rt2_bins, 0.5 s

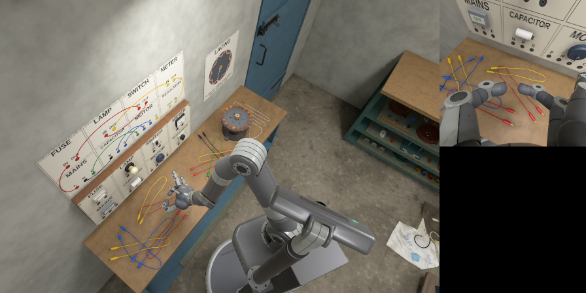R 445 379 1024, 50 56 -66, 77 -64 5, 19, tips 0 -23 158, 30 124 157, 0 20 160, -30 124 157. Base. Camera -116 444 2381, 46 -26 -85, -39 -92 7

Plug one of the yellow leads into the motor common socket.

0 128 159 104 141 104 192 223 128 128 128 128 128 128 128 128 128 128 128 128 128 128 128
